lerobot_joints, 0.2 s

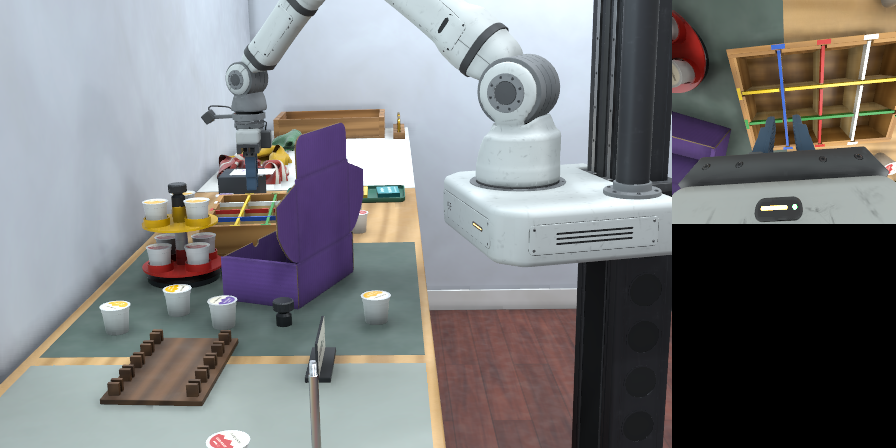R joints 43 46 90 0 43 -33, 496 -413 138, 1 0 -100, -18 -98 0, 24. Torso joints 583. Base. Camera 619 1427 509, -16 -96 -25, -98 17 -3
{"j1.pos": 43.5, "j2.pos": 46.3, "j3.pos": 89.8, "j4.pos": 0.1, "j5.pos": 43.4, "j6.pos": -33.3, "grip.pos": 22, "t1.pos": 582.9, "forward.pos": 0.0, "left.pos": 0.0, "turn_left.pos": 0.0}

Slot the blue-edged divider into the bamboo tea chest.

{"j1.pos": 43.5, "j2.pos": 43.7, "j3.pos": 89.4, "j4.pos": 0.1, "j5.pos": 46.6, "j6.pos": -33.3, "grip.pos": 22, "t1.pos": 582.8, "forward.pos": 0.1, "left.pos": 0.0, "turn_left.pos": 0.0}
